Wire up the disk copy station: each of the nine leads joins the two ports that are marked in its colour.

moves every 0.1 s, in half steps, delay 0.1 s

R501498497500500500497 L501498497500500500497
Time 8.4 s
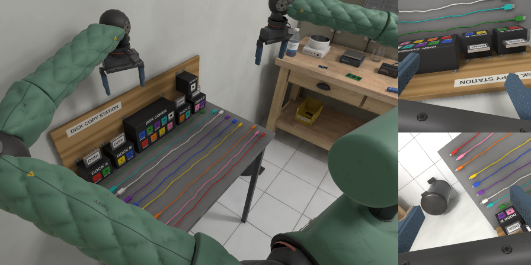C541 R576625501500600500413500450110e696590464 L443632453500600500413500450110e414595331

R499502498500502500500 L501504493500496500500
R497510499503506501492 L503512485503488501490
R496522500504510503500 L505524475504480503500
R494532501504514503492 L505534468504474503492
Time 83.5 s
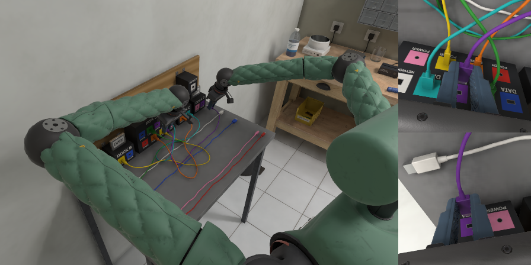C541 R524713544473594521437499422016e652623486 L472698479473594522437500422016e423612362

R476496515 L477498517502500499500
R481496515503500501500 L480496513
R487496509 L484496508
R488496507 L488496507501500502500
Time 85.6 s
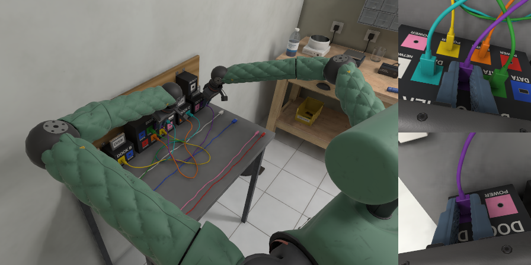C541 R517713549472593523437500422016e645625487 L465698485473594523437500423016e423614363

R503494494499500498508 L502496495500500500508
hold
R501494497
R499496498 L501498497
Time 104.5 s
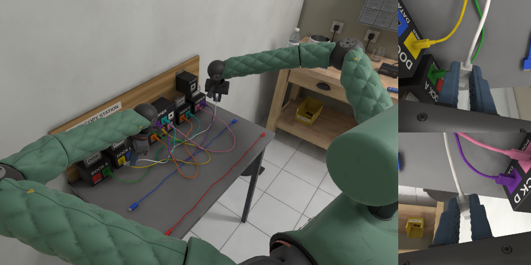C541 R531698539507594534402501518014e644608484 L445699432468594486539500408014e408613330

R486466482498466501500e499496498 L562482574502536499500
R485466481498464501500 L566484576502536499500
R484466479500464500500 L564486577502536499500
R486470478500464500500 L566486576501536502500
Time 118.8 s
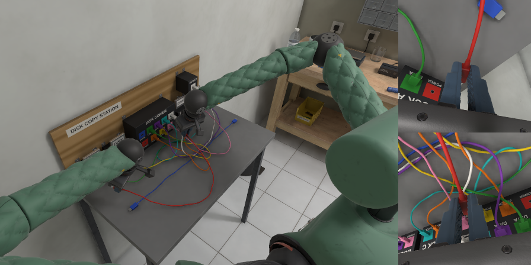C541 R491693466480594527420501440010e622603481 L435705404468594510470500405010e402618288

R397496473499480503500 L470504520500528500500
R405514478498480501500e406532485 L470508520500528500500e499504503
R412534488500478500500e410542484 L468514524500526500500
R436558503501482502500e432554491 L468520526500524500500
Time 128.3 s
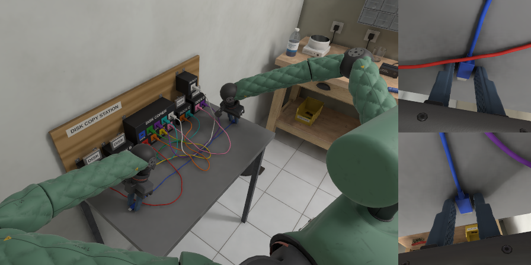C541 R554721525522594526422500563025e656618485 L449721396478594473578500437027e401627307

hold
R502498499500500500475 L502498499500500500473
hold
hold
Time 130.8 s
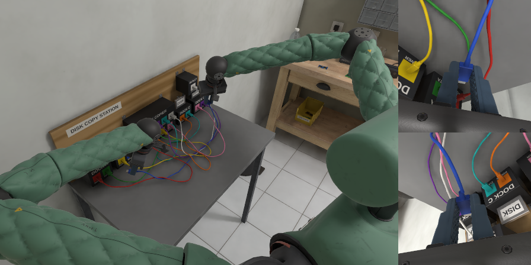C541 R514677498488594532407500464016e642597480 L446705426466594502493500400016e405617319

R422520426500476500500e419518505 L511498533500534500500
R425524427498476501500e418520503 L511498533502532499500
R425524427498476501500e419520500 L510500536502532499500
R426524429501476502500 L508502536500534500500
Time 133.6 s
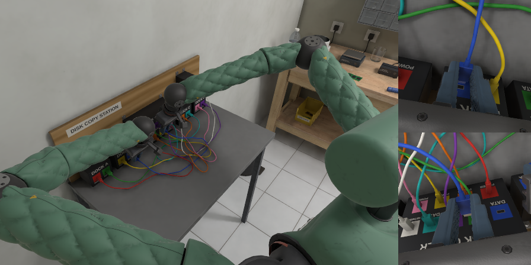C541 R472690468474594521437500422016e607605479 L442713449473594521437500422016e407620328

L490496510
L490496507
L489498508501500502500
L485498510504500503500
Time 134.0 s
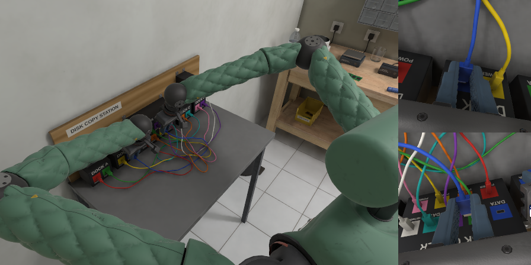C541 R472690468474594521437500422016e607605478 L440713451473594521437500422016e407621329

L485498510
L488498507502500504500
hold
hold
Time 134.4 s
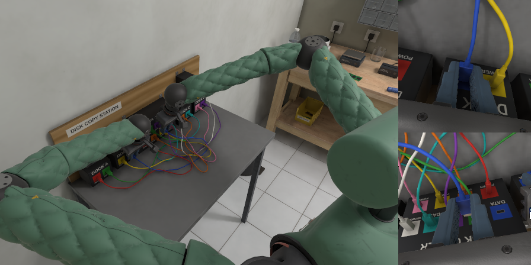C541 R472690468474594521437500422016e607605478 L439713452474594522437500422016e407621329

L496496502
L505496497501500502500
L506496494
hold
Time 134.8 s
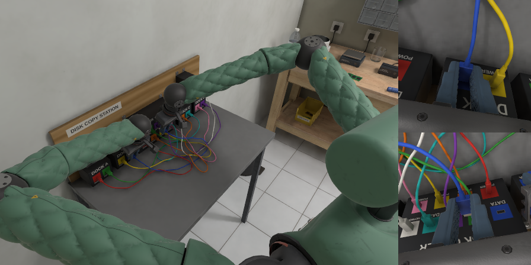C541 R471690468474594521437500422016e607605479 L439713452473594522437500422016e406621329

L506496494
R505494497
hold
L504496498500500500500
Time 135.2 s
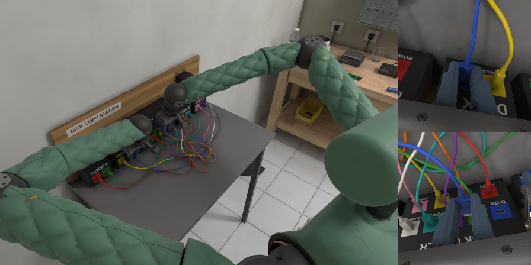C541 R472690468474594521437500422016e607605479 L439713452473593523437500423016e406621329

hold
hold
hold
L502496499
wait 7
L502496499500500500510
L502496499500500500508
hold
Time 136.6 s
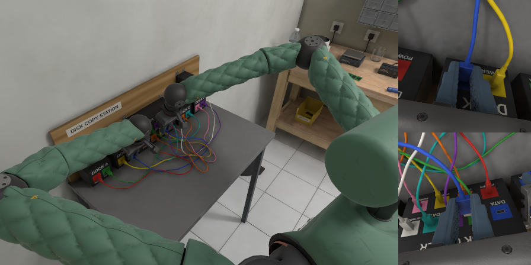C541 R472690468474594521437500422016e607605478 L439713452473594522437500423016e406621329

hold
L504496498
L510486493
L517470484500500500504
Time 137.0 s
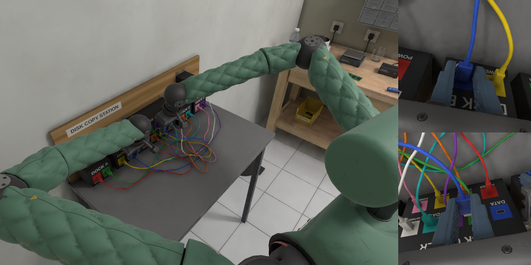C541 R472690468474594521437500422016e607605479 L439713452473594523437500423024e406621329

L523456467
L528446446500500500509
R490496490 L529444430
R473498478 L529446423498500501505e492484452
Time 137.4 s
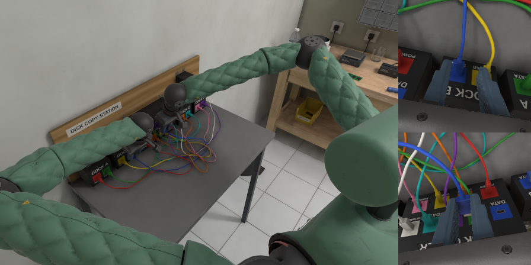C541 R472690468473594521437500422016e606605478 L444703443473594523437501423033e405617319

R455506472501500502500 L527446420e495478448
R446514472 L527448420497498499506
R449528484 L529446419
R458536502 L530446420499500498504
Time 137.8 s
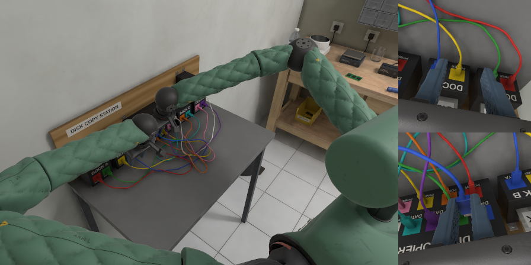C541 R463692462473594521437500422016e597607476 L449693428473594522437500422044e404614308

R467530515 L531446422
R474510519 L528450429e500492450
R482500517 L524458442
R488498511 L517472459
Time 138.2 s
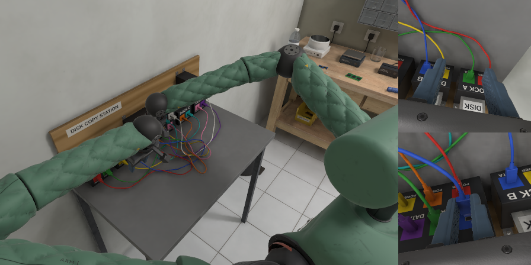C541 R454698465473594521437500422016e590612475 L455683411474594522437501423048e403612294

R490498510501500502500 L511484478
R488496511 L505492493498500501503
R487496514502500504500
R485498515
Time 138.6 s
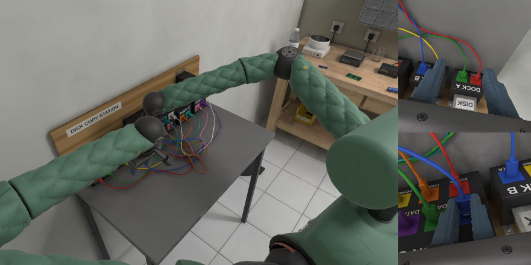C541 R452698466473594521437500422016e588613474 L457679405473594522437500422048e403612289

R488496511
hold
L500500500
hold
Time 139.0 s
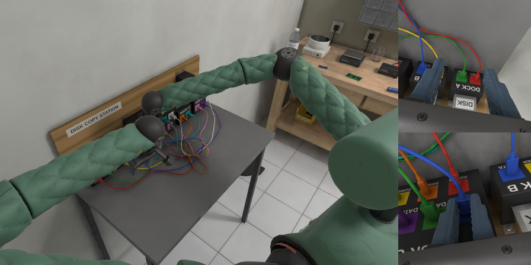C541 R451698467474594521437500422016e587614474 L457679405473594522437500422051e403612289

hold
hold
R497496504
R505496497502500504500
R506496494
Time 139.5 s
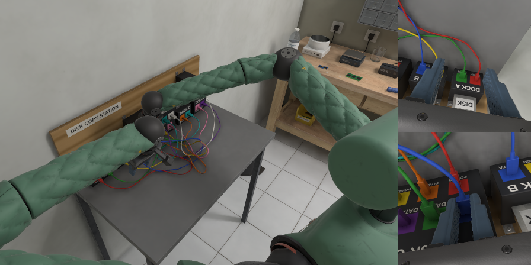C541 R451698467473594521437500422016e587614474 L457679406473594522437500422051e403612289

hold
hold
R505494497
hold
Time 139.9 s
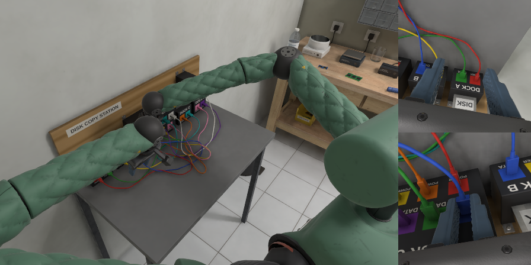C541 R451698467473594522437500422016e588613474 L456679406473594521437500422051e403612289

hold
hold
R505494497500500500510
R505494497500500500508
hold
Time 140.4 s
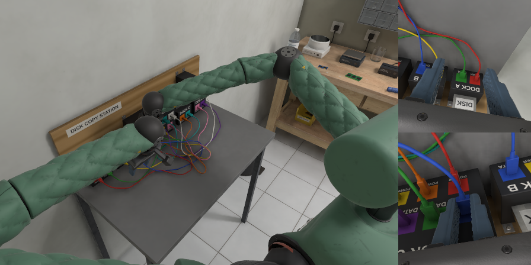C541 R451698467472594522437500422021e588613474 L457679406473594522437500422051e403611289

hold
hold
R507490496
R515476490500500500505
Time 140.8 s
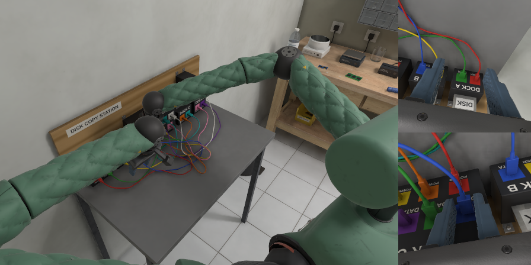C541 R452698467473594522437500422024e588613474 L457679406473594522437500422051e403612289

R532464479
R552460466500500500512
R567462460
R577462457500500500506
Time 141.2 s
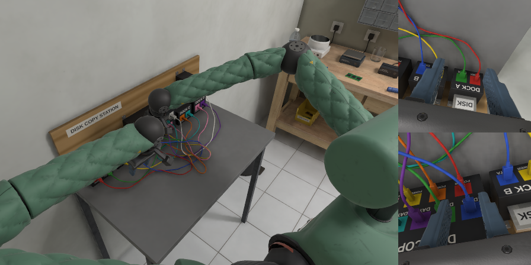C541 R460691461472594522437500422036e594608475 L457679406473594522437500422051e403611289

R580466455
R581466452499500498506e548474506
R578468454e545474503
R574468456e545478503
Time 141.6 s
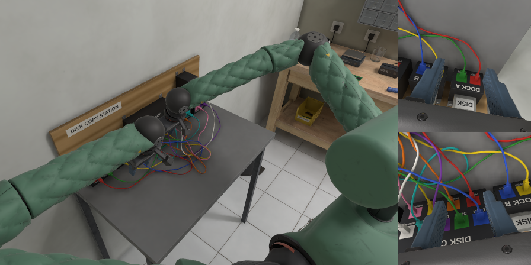C541 R477684452473594522437500422048e607601477 L457679406473594522437500422051e403612289

R561474465e536488504
R545480474
R528488485
R511494494497500499503
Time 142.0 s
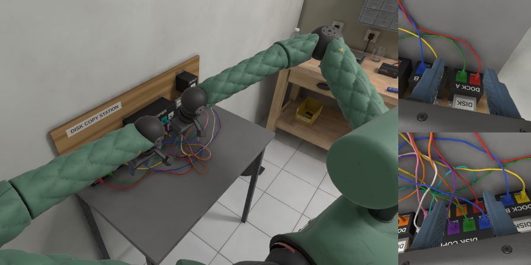C541 R488679445473594522437500422048e617596478 L457679405473594522437500422051e403612289

hold
R502498499
hold
hold
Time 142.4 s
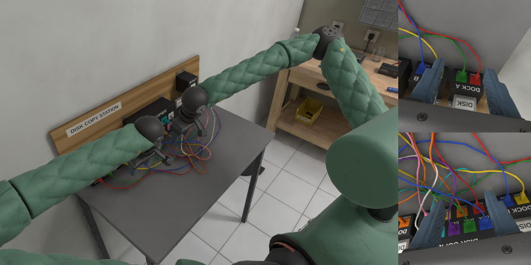C541 R488679445473594521437500422051e618596478 L457679406473594522437500422051e403612289

hold
hold
hold
hold
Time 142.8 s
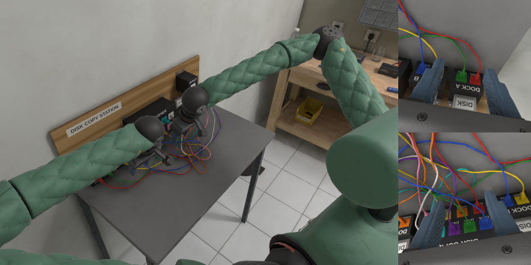C541 R489679445473594521437499422051e618596478 L457679406473594522437500422051e403612289

hold
hold
